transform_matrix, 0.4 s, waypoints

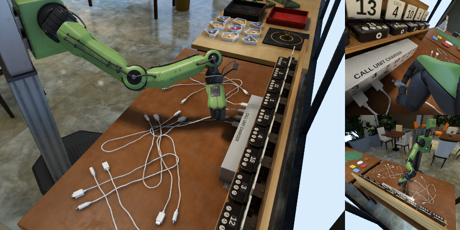R 443 -684 861, 15 -12 -98, -65 -76 -1, 0, tips 18 35 106, 19 55 108, 7 45 63, -11 43 55. Base. Camera -152 -1202 1536, 44 62 -65, 82 -57 1
matrix: 0.743 -0.651 0.153 0.443 -0.640 -0.759 -0.122 -0.684 0.196 -0.008 -0.981 0.861; gripper: 0.000; thumb: 0.018 0.035 0.106; index: 0.019 0.055 0.108; middle: 0.007 0.045 0.063; ring: -0.011 0.043 0.055
base: 0.000 0.000 0.000

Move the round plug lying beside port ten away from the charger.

matrix: 0.803 -0.564 0.191 0.467 -0.551 -0.826 -0.121 -0.671 0.226 -0.008 -0.974 0.877; thumb: 0.020 0.053 0.095; index: 0.022 0.039 0.096
